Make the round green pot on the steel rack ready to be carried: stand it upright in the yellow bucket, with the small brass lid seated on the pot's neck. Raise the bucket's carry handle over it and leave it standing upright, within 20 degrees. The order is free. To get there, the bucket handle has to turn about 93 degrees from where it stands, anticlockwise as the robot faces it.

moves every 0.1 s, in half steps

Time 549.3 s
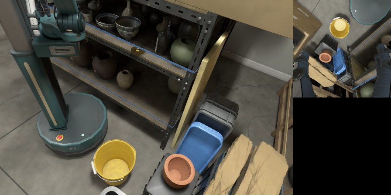C547 R433563375500600500479500598106t500437622i510562623m490562623e430536425

R499500503
R509502509500486500500
R525508516499464498500
R542514523501442497500
R553516531501426497500
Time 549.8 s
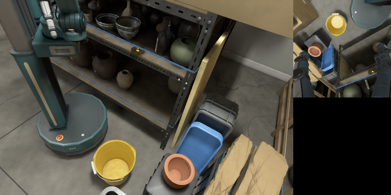C547 R439565379501600501449500586106t500437622i510562623m490562623e432535428

R559518534500416496500
R560520536500412496500
R560520536501412493500
R559520534500414491500
R557520535499414489500
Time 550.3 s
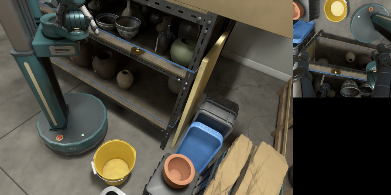C547 R456571388505600503402505521106t500437622i510562623m490562623e435534437

R557520535500412487500
R559520534500412484500
R558518532500414484500
R558518532499414482500
R556520533499414480500
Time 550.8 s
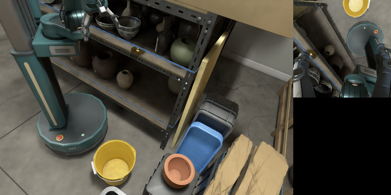C547 R473576397514598511421518442106t500437622i510562623m490562623e437534440

R556520533495416478500
R558520532494416476500
R559520534491416475500
R558520532490416473500
R556520533489418472500
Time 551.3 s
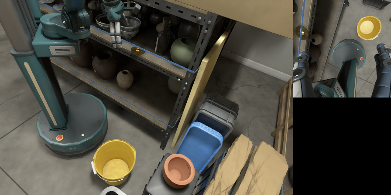C547 R489582407524595520491522403106t500437622i510562623m490562623e439534440

R558520532489418472500
R558520532486418469500e509502486
R558520532483420468500
R556518531482422467500
R556520533483422464500
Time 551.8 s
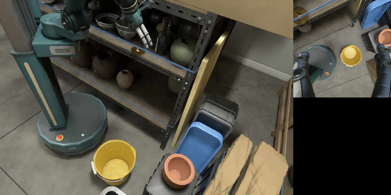C547 R506588416533590528565500424106t500437622i510562623m490562623e443535437

R556520533480422463500
R558520532477422462500
R558520532476424460500
R556520533475426459500
R556518533475426457500
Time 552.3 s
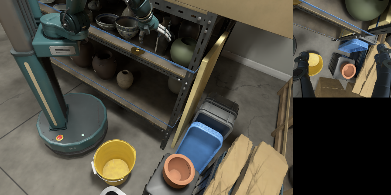C547 R523594425541584536591460489106t500437622i510562623m490562623e450537434

R556518533474428455500
R559520534473430453500
R561522538473432453500
R566524546479446461500
R570526558489466472500
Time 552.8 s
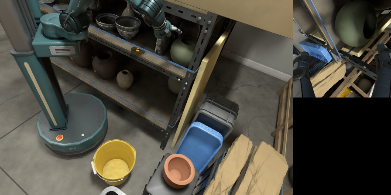C547 R541600436548575545559434547106t500437622i510562623m490562623e460542432

R565526558498482483500
R553520551501494490500
R531512533
hold
R498498501
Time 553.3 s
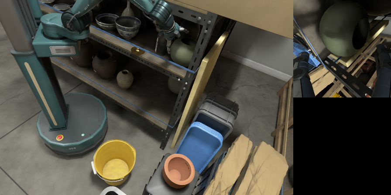C547 R551604445551572548552431549106t500437622i510562623m490562623e469548435

R497498499502500499500
hold
Rt500498499i500499500m500499500
Rt500489494i500495500m500495500
Rt500485491i500483504m500483504
